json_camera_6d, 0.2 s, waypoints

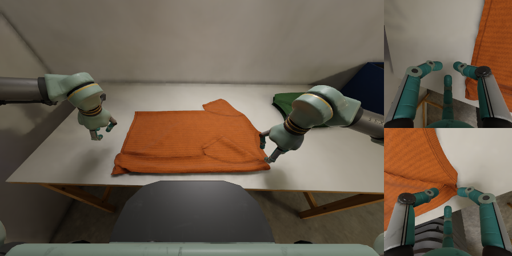R 297 94 502, -3 63 78, 49 69 -54, 43, tips 0 -29 146, 26 15 147, -26 15 146. L -374 13 541, -33 49 81, 80 -30 51, 26, tips 0 21 147, 18 -11 146, -18 -10 147. Base. Head 0 48. Camera 1319, 0 -67 -74
{"right": {"position": [0.297, 0.094, 0.502], "rotation": [0.873, -0.365, 0.324, 0.488, 0.688, -0.538], "gripper": 0.043, "thumb": [0.000, -0.029, 0.146], "index": [0.026, 0.015, 0.147], "middle": [-0.026, 0.015, 0.146]}, "left": {"position": [-0.374, 0.013, 0.541], "rotation": [-0.495, -0.819, 0.291, 0.803, -0.304, 0.513], "gripper": 0.026, "thumb": [0.000, 0.021, 0.147], "index": [0.018, -0.011, 0.146], "middle": [-0.018, -0.010, 0.147]}, "base": [0.000, 0.000, 0.000], "head": [0.001, 0.836]}

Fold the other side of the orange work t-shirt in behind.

{"right": {"position": [0.284, 0.056, 0.511], "rotation": [0.875, -0.365, 0.319, 0.481, 0.736, -0.478], "gripper": 0.043, "thumb": [0.000, -0.030, 0.146], "index": [0.025, 0.014, 0.147], "middle": [-0.025, 0.014, 0.146]}, "left": {"position": [-0.370, -0.002, 0.555], "rotation": [-0.577, -0.759, 0.302, 0.766, -0.375, 0.522], "gripper": 0.029, "thumb": [0.000, 0.023, 0.147], "index": [0.019, -0.011, 0.146], "middle": [-0.019, -0.011, 0.147]}, "base": [0.000, 0.000, 0.000], "head": [-0.001, 0.836]}
